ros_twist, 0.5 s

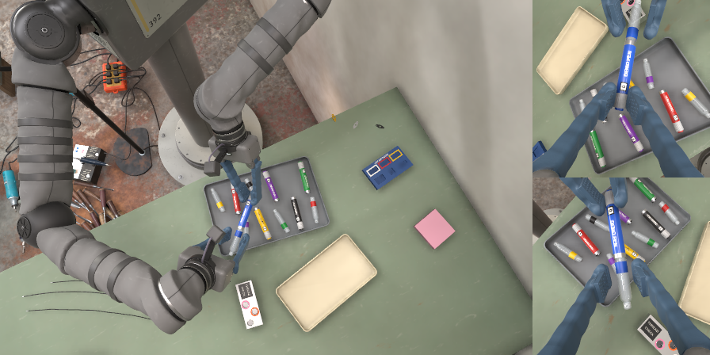R 548 -299 157, -5 57 -82, 93 32 16, 27. L 512 -204 165, 53 -32 -79, -84 -31 -44, 13. Camera 649 -300 993, -16 18 -97, 76 65 -1

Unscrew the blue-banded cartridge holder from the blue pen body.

right_twist: {linear: {x: 0.000, y: 0.000, z: 0.001}, angular: {x: 0.00, y: 0.01, z: 0.00}}
right_gripper: {position: 0.000}
left_twist: {linear: {x: 0.000, y: 0.000, z: 0.000}, angular: {x: 0.00, y: 0.00, z: 0.00}}
left_gripper: {position: 0.000}
